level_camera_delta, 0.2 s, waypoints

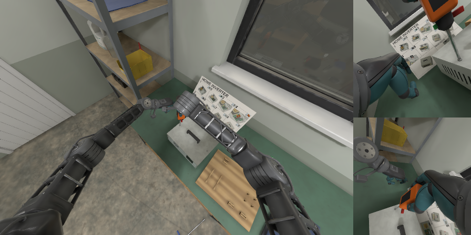R 17 533 365, -2 100 0, 0 0 100, 36, tips 10 21 124, 22 69 125, 5 74 125, -14 70 122. L -35 688 485, 29 94 17, -82 34 -47, 14, tips 17 -26 106, 17 -68 107, 6 -43 74, -10 -40 66. Base. Head 11 59. Camera 827, 0 86 52, 100 0 0

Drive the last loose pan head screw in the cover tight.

R500503498499473500484t520543482i498478492m499484495r501495498 L500500500499500500500t500500500i499500500m500500499r500500500 B500500500 E504501
